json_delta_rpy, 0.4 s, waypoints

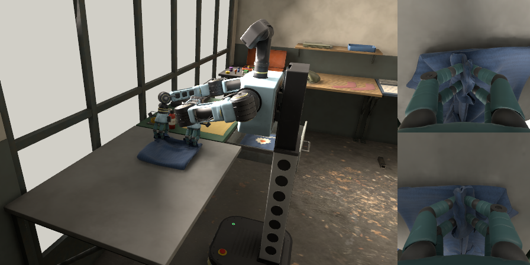R 587 -53 786, 1 26 -97, -3 -97 -26, 2, tips 19 -12 128, 19 7 127, -19 9 128, -19 -9 129. L 392 -49 786, 0 26 -97, 0 97 26, 1, tips 18 11 128, 19 -7 127, -19 -7 128, -19 11 129. Base. Camera -146 1358 1512, 31 -86 -40, -94 -35 3

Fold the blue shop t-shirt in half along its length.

{"right": {"position": {"x": 0.1, "y": -0.5, "z": 13.9}, "grip": 0.00, "thumb": {"thumb_x": -0.1, "thumb_y": 22.7, "thumb_z": -12.9}, "index": {"index_x": 0.0, "index_y": -29.8, "index_z": -21.1}, "middle": {"middle_x": 0.0, "middle_y": -32.1, "middle_z": -23.2}, "ring": {"ring_x": 0.0, "ring_y": 34.3, "ring_z": -25.2}}, "left": {"position": {"x": -0.4, "y": -0.8, "z": 13.4}, "rotation": {"roll": 0.4, "pitch": 0.1, "yaw": 0.0}, "grip": 0.00, "thumb": {"thumb_x": 0.0, "thumb_y": -22.2, "thumb_z": -12.5}, "index": {"index_x": 0.0, "index_y": 30.4, "index_z": -22.1}, "middle": {"middle_x": 0.0, "middle_y": 31.5, "middle_z": -23.0}, "ring": {"ring_x": 0.0, "ring_y": -36.4, "ring_z": -26.4}}}
